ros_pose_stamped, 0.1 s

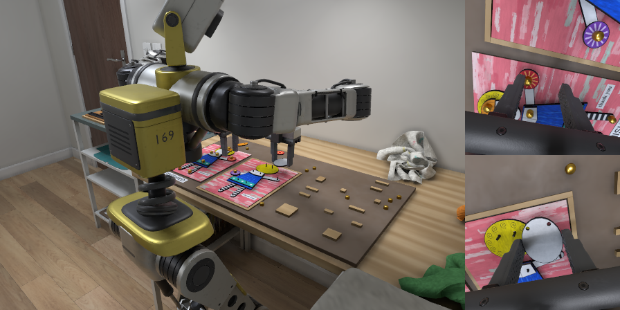R 424 -7 68, 0 -1 -100, 9 -100 1, 51. L 362 183 70, 0 0 -100, -100 -8 0, 46. Base. Camera -427 -668 555, 63 67 -40, 72 -70 -3
right_pose: {position: {x: 0.4241, y: -0.0068, z: 0.0678}, orientation: {x: 0.999, y: 0.043, z: 0.000, w: 0.003}}
right_gripper: {position: 0.0509}
left_pose: {position: {x: 0.3624, y: 0.1829, z: 0.0703}, orientation: {x: 0.734, y: -0.679, z: 0.002, w: 0.002}}
left_gripper: {position: 0.0462}
base: {forward: 0.0000, left: 0.0000, turn_left: 0.000}

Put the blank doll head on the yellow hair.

right_pose: {position: {x: 0.4093, y: 0.0304, z: 0.0620}, orientation: {x: 0.999, y: 0.043, z: -0.001, w: 0.001}}
right_gripper: {position: 0.0463}
left_pose: {position: {x: 0.3991, y: 0.2104, z: 0.0704}, orientation: {x: 0.734, y: -0.679, z: 0.001, w: 0.000}}
